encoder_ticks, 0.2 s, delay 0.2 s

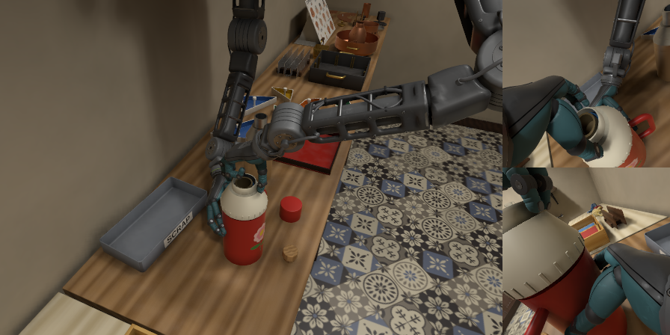R joints 2 -5 -22 41 124 -30 -72, 385 82 109, -2 88 -47, 100 3 0, 96, tips 15 -14 122, 21 103 125, 5 101 126, -12 97 123. L joints 43 49 -87 104 66 -32 -26, 378 101 254, 1 1 -100, -21 98 1, 70, tips 15 -4 124, 24 -89 125, 7 -89 125, -10 -40 66. Torso joints 722. Base. Camera 815 550 802, -55 -55 -63, -72 70 3
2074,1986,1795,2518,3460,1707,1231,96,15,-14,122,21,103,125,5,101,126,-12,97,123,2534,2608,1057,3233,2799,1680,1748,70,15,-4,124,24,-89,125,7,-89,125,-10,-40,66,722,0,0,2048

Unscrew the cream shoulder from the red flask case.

2074,1985,1797,2516,3461,1705,1226,86,13,32,123,22,73,129,4,78,125,-12,90,124,2624,2509,1027,3081,3155,1442,1128,70,15,-4,124,24,-89,125,7,-90,125,-10,-40,66,722,0,0,2048
